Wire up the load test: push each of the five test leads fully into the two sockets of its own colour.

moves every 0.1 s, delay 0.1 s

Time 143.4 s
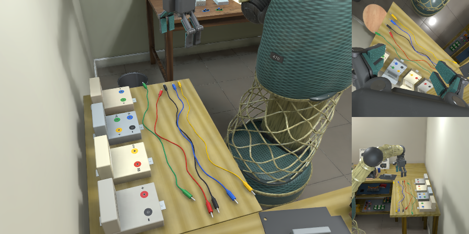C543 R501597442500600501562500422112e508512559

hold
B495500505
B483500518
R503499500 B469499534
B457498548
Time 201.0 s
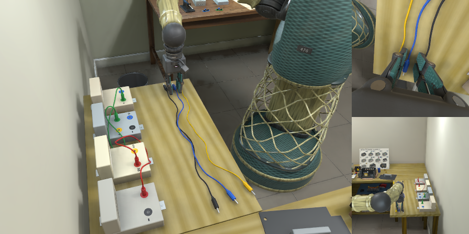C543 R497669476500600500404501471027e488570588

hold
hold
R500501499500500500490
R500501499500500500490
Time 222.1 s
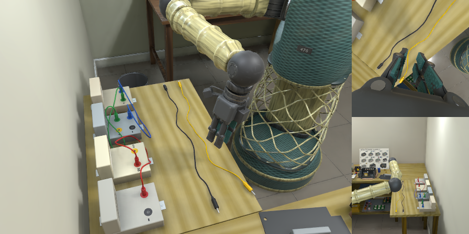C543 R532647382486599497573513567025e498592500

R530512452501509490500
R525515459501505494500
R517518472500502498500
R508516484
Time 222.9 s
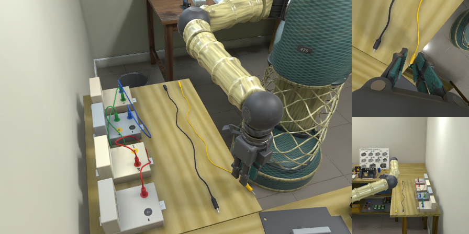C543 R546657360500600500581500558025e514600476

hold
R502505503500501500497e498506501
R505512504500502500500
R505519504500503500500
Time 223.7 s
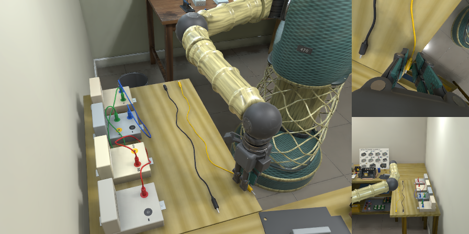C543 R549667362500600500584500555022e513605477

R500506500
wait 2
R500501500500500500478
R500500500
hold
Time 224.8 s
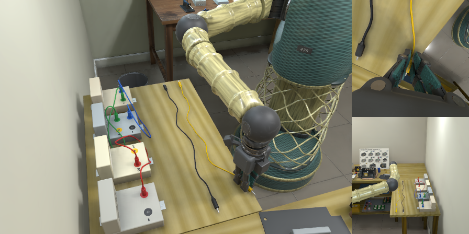C543 R548669362500600500584500555011e513607477

R498491502
R493483504500500501500
R481476509499497504500
R470475514498494507500e486484518
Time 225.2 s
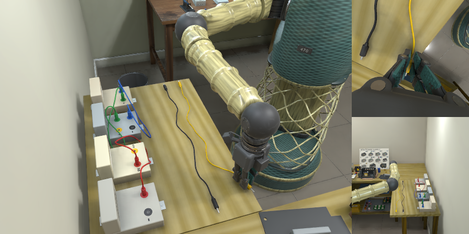C543 R547665363499600500584500555011e512604478

R464478516498488514500e485482522
R462482517498483522500
R465486515499481526500
R466488514500480528500
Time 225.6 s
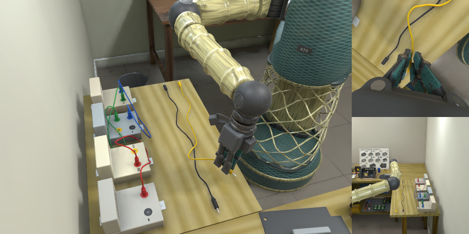C543 R532656370479598494571519568011e506596487

R465489514502481529500
R466489514504482529500
R467489514505483529500
R467490514507484529500
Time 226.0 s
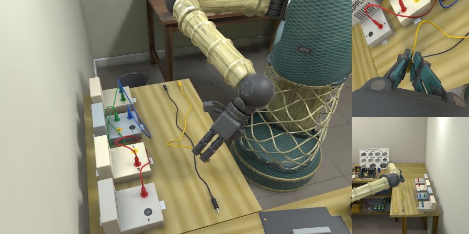C543 R516651376443581485535540585011e503584494

R466491514509486530500
R467491513510488530500
R467490512511490530500
R466489512512492531500
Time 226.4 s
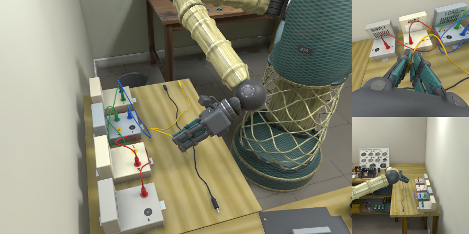C543 R501647382417552477497536593011e503575498

R465489512512494531500
R463488510512495530500
R458489505510498524500
R456494500507500517500
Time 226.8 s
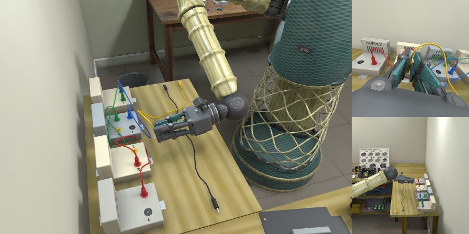C543 R485642387405514474475511596011e506568497

R466505496504500509500
R478514495
R490514497
R497509499
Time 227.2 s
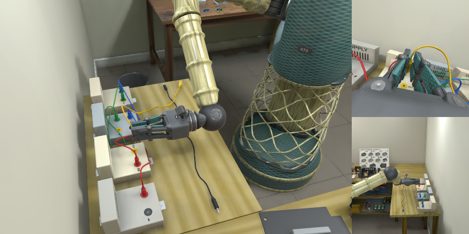C543 R470643386403500474474500597011e507570495

R501504500
hold
hold
hold
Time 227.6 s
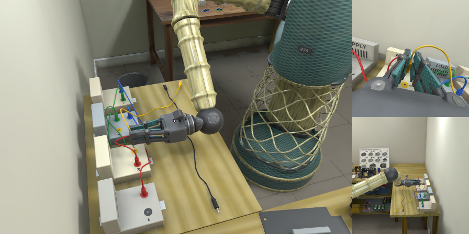C543 R469646386403500474474500597011e506572495

R500500500
hold
R500500500500500501500
hold
hold
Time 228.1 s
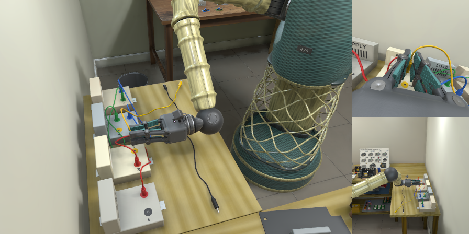C543 R469646386403500474474500597011e506572495

hold
R501506502
R500512504
R499514504
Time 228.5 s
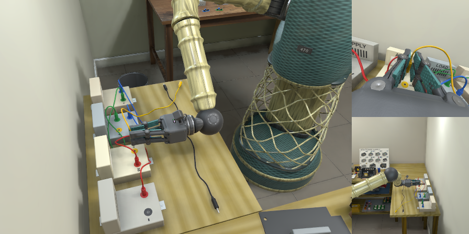C543 R469647386403500474474500597011e506573495

R500512503
R501510501
R501508500
R500507500
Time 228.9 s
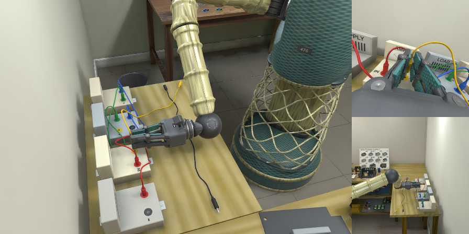C543 R469653388403500474474500597011e506576494

R500506500
R500504500
hold
hold
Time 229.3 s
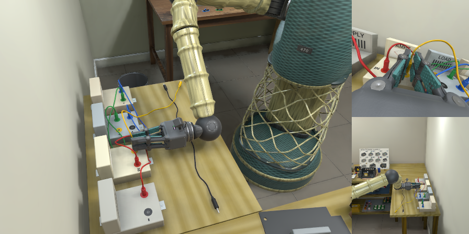C543 R469654388403499474474500597011e506578493

R500506500501500498500
R500509500
R500511500
R500512500501500498500
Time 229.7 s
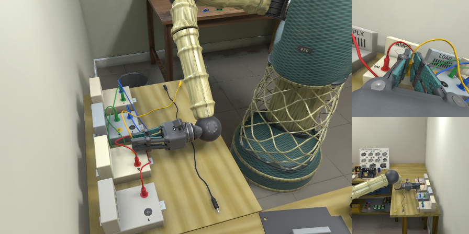C543 R469656388403500474474500597011e505578493

R499515500501500497500
R499517500501499496500
R499518499
hold
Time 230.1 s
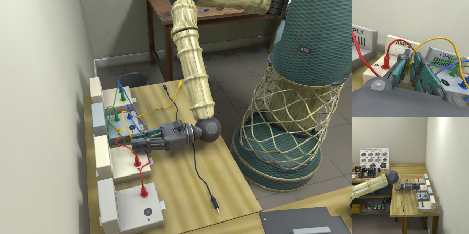C543 R469657388404500473473501596011e505580493

R499510500
R500506500501500498500
R500502500501500500500
R501499500500500500500
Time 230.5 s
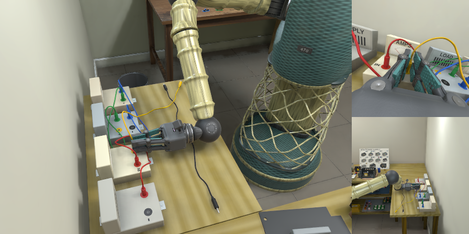C543 R469657388404500473473500596011e505579493

R501498500500500500500
hold
hold
R501498500500500500511
hold
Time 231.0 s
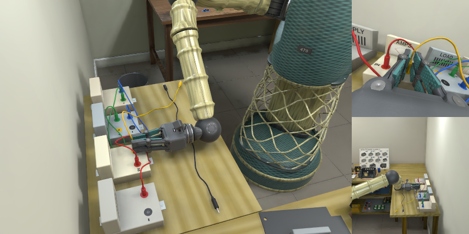C543 R469657388404500473473500596011e505579493

hold
R500501500
R502501501
R506500502
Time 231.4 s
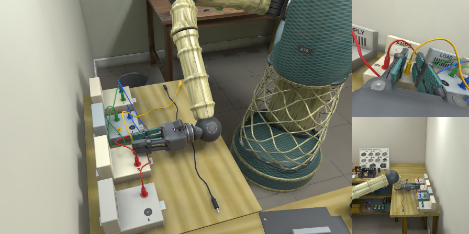C543 R469657388404500473473500596022e505579493

R514499504
R524498506
R533491511502500497500e504484502
R538481517506500492500
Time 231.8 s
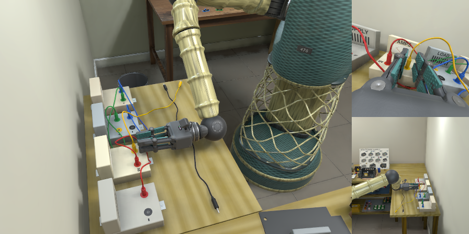C543 R475656389404500473473500596022e506578493

R535477526512500487500
R527482536517498483500
R518488542521496481500
R514492544524495480500
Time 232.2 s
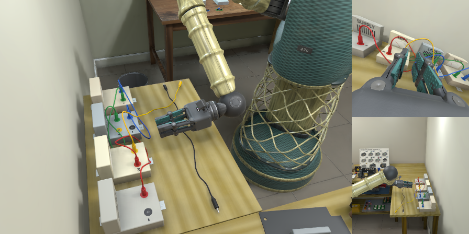C543 R490649401406522473471489595022e504564504

R512495545524493479500
R512497544523491479500
R510498545522489479500
R509499546521487478500
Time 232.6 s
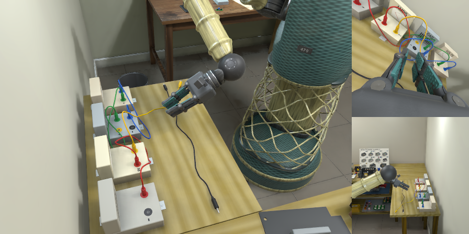C543 R496646420421557478454468583022e498554528

R509499546520486478500
R508500545519485478500
R507501545517484477500
R506501546515483477500
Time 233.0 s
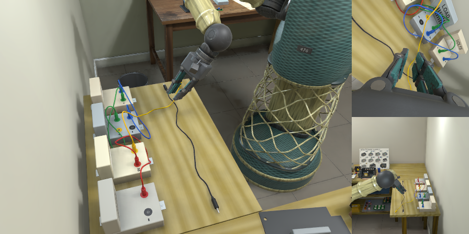C543 R500646440447584485428465560022e494553554

R506502547514483477500
R507503548512482477500e492529552
R506507548510484479500e493533550
R505512550507487483500
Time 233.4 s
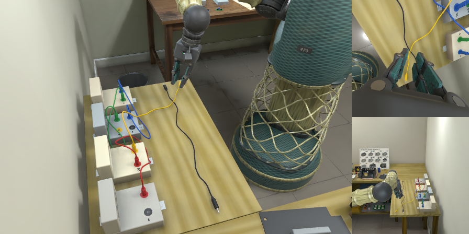C543 R503647461481598494407484532022e490562579

R504516542504491489500
R503519530502495494500
R502517517
R502512508
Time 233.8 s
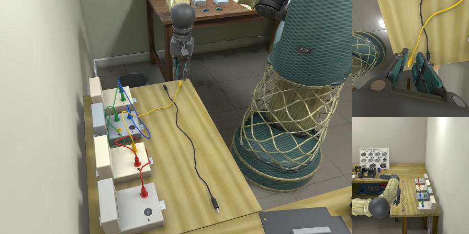C543 R504653479499600499402500517022e489575597

R501505503
hold
R500500500
hold
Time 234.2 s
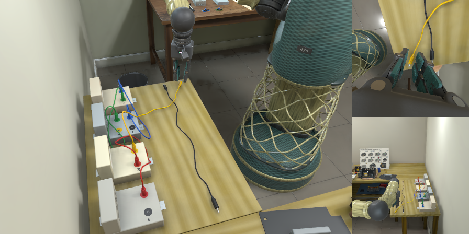C543 R505657481500600500401500517022e489577598

hold
R498506501500501500500
R495512502
R494518502500502500500
R496522501
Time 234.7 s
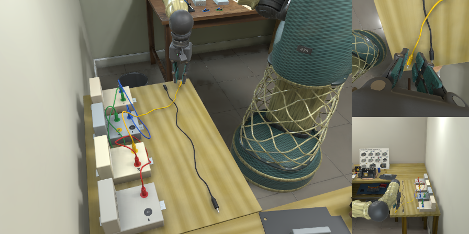C543 R503660482500600500402500518022e489578599

R498519501500501500500
R500513500
R501509500
R500507500
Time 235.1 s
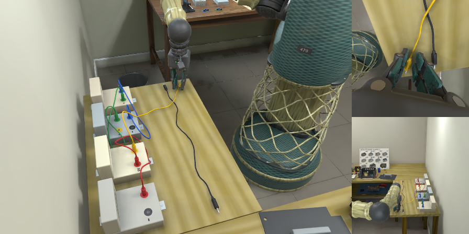C543 R502668482500600500402500520022e488580598

R500503500
hold
hold
R500501500500500500490
R500501500500500500490
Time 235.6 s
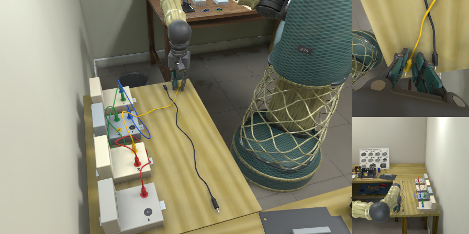C543 R502669482500600500402500520022e488580597

R501501500500500500483
hold
hold
hold
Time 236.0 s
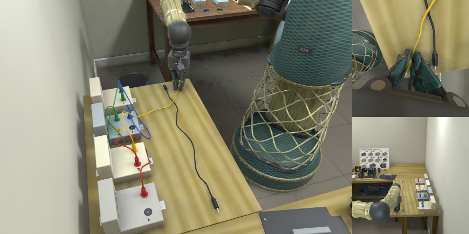C543 R502669482500600500402500520011e488580597

hold
R500491498
R500481494
R499472482499502503500
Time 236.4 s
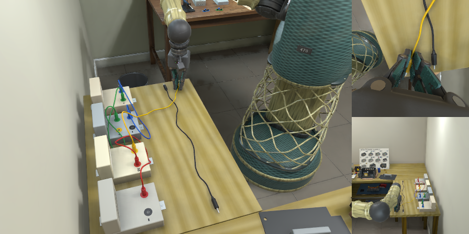C543 R502666481500600500402500520011e488580597

R498468469498505507500e500477473
R495470458496510514500
R494478453492515520500
R494483453489517523500
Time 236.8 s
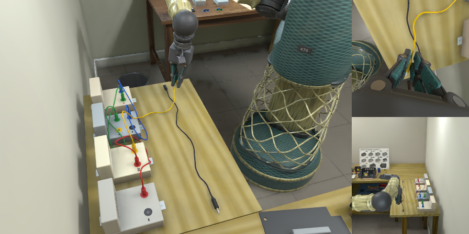C543 R500654467485599496406487532011e488570586

R494486455487517524500
R494488455484517525500e508477450
R493489455483516525500e508483446
R491490455481515524500
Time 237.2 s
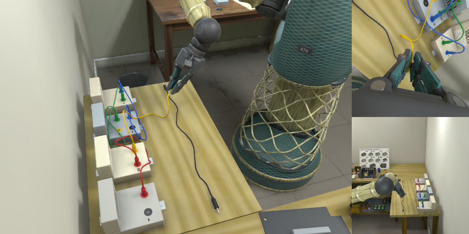C543 R497648447449585486427466559011e491557564

R489491455480514524500
R484491457478513523500
R478491460477511523500
R471492467476509523500
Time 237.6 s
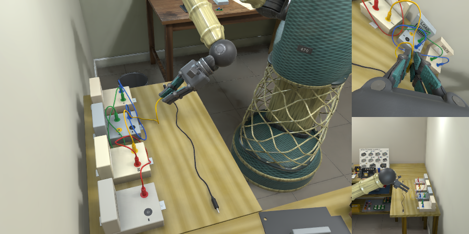C543 R491644427420556478454467583011e496553540

R465492473475507523500
R460492477475505522500
R455493481477504521500
R451496484482502517500
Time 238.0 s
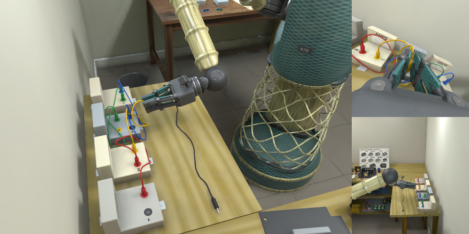C543 R474640415405519474471488595011e496560525

R450501486487501512500
R460509490493500506500
R473515494
R486513498
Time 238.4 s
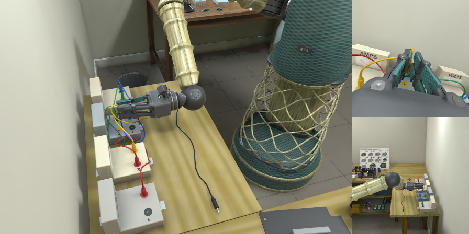C543 R456642409403500474474500597011e495569520

R495509501
R499504501
hold
hold
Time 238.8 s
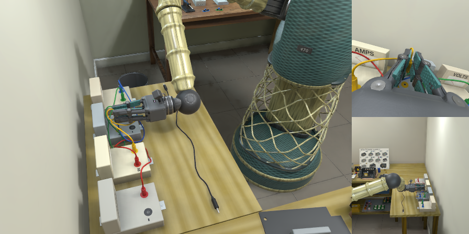C543 R453646409404500474474500596011e494572519

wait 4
R500506502
R500512504
R500514504
R500513503
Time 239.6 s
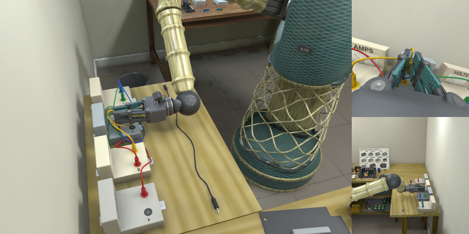C543 R453648410404501474474500596011e493574519

R500510501
R501508500
R501507500
R500506500
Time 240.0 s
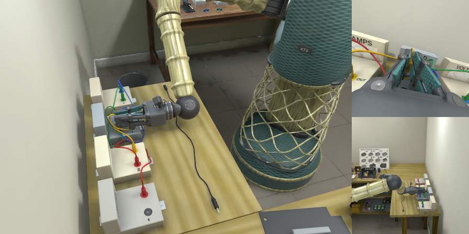C543 R453653411404500474474500596011e493576518

R500504500
R501502500500500500500
hold
hold
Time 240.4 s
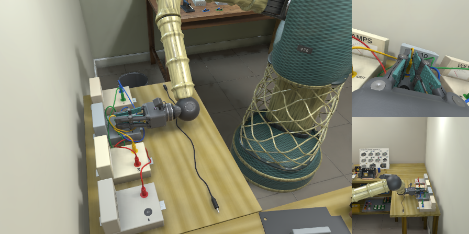C543 R453655411404499474474500596011e493578517

R500505500
R500509500500500498500
R500512500
R500512500501500498500
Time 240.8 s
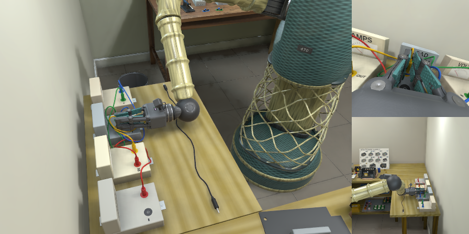C543 R453656411403500474474500597011e493578517

R499515499502499497500
R499517499502499496500
R499517500
hold
